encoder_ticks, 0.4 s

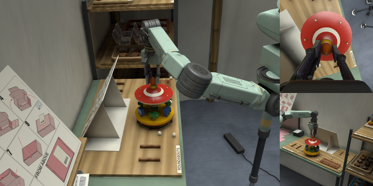R joints -8 114 79 94 65 99 -136, 588 -342 241, 0 0 -100, -72 69 0, 28. Torso joints 609. Base. Camera 933 808 916, -20 -83 -53, -96 27 -6
1955,3340,2944,3114,2792,3169,500,28,609,0,0,2048

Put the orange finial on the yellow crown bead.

1962,3309,2921,3116,2820,3195,768,21,609,0,0,2048
